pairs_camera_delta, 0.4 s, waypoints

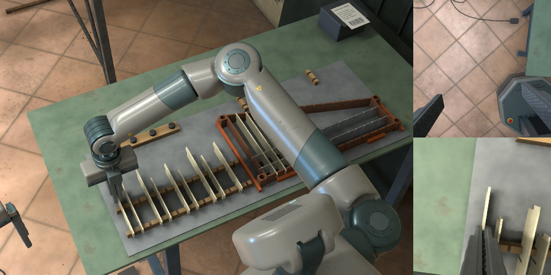R -234 155 1424, 0 62 79, 90 -34 27, 2. L -428 247 1101, 0 62 79, 79 -49 38, 128. Base. Camera 1257, 0 -62 -79

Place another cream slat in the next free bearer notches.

R: position x=+0 y=-4 z=-6 rotation rx=+0.0 ry=+0.1 rz=-0.1 grip=-2 | L: position x=+0 y=+0 z=+0 rotation rx=-0.1 ry=+0.0 rz=+0.0 | base forward=+0 left=+0 turn_left=+0.0
